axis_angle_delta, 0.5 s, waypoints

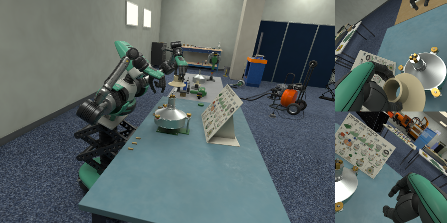R 420 -304 317, 13 12 -98, 97 19 16, 11, tips 15 28 124, 15 66 125, 6 43 74, -10 40 66, -21 39 60. L 465 50 326, 0 1 -100, -62 78 1, 48, tips 15 -12 125, 24 -75 125, 7 -75 126, -10 -43 56, -22 -42 51. Base. Camera 651 -1261 598, -17 91 -37, 97 21 8

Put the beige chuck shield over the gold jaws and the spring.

right position: 0.0 0.0 0.0; thumb: 0.0 0.0 0.0; index: 0.0 -0.1 0.0; middle: 0.0 0.0 0.0; ring: 0.0 0.0 -0.1; little: 0.0 0.0 0.0
left position: -0.1 -13.7 -0.1; rotation: -0.10 -0.03 -0.99 7.6; gripper: 3.3; thumb: 0.1 -2.3 -0.3; index: -0.1 1.0 -0.2; middle: 0.0 1.1 -0.3; ring: 0.0 0.0 0.0; little: 0.1 0.1 0.1
base: 0.0 0.0 0.0
